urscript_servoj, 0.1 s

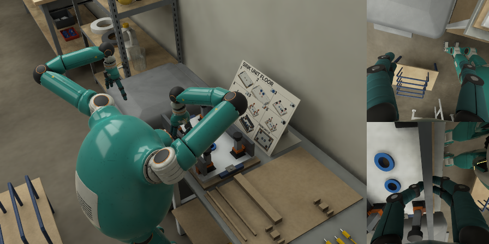R joints 118 33 -86 117 -73 74 115, 289 34 987, -4 -1 -100, -98 18 3, 10, tips 0 -13 145, 12 14 146, -12 14 146. L joints 101 135 -79 131 -66 93 -71, 221 454 1075, 0 0 -100, 0 -100 0, 126, tips 0 75 145, 12 -74 147, -12 -74 147. Torso joints 472. Base. Camera -443 -1043 2158, 44 63 -64, 77 -63 -9
servoj([2.0566, 0.5814, -1.5074, 2.0363, -1.2799, 1.2900, 1.9988]) # right
rq_move(235) # right
set_thumb([0.000, -0.013, 0.145]) # right
set_index([0.012, 0.014, 0.146]) # right
set_middle([-0.012, 0.014, 0.146]) # right
servoj([1.7630, 2.3532, -1.3772, 2.2950, -1.1575, 1.6298, -1.2330]) # left
rq_move(0) # left
set_thumb([0.000, 0.075, 0.145]) # left
set_index([0.012, -0.074, 0.147]) # left
set_middle([-0.012, -0.074, 0.147]) # left
set_torso([0.472])
set_base([0.000, 0.000, 0.0000])

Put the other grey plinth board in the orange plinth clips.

servoj([2.0544, 0.5808, -1.5089, 2.0367, -1.2823, 1.2887, 1.9997]) # right
rq_move(255) # right
set_thumb([0.000, 0.010, 0.133]) # right
set_index([0.012, -0.004, 0.139]) # right
set_middle([-0.012, -0.004, 0.139]) # right
set_base([0.000, 0.000, 0.0001])
